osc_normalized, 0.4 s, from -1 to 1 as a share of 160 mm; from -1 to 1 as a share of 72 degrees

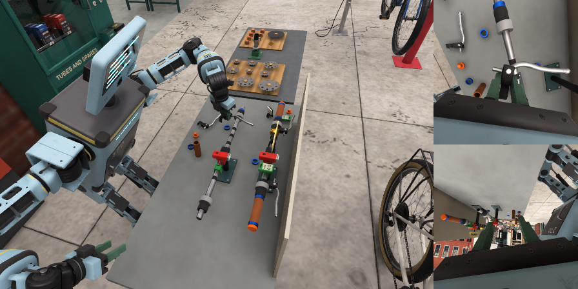R 358 -432 229, 17 78 -60, -97 1 -25, 52. L 518 247 228, 8 16 -98, 88 -47 -1, 21. Base. Camera 798 -620 987, -25 65 -72, 95 30 -6

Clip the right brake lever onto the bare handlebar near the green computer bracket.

[0.000, 0.000, 0.000, 0.000, 0.000, 0.000, 0.06, 0.113, -0.588, 0.049, -0.006, -0.007, -0.238, 1.00, 0.000, 0.000, 0.000]
